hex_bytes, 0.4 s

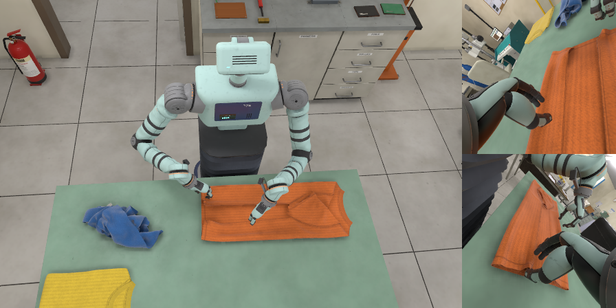R -42 1394 579, 0 100 0, 95 0 -30, 31, tips 13 18 105, 18 61 105, 3 61 105. L 189 1389 473, 1 100 0, 63 -1 77, 24, tips 13 -21 104, 17 -58 105, 4 -58 105. Base. Camera 2289, 5 87 49, 100 -6 0

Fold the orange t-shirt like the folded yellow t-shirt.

88F8278597EC80971D9C08008008008008008008008008009E54FE815813809AB39E580780E8008007DB8008007D9800800800800
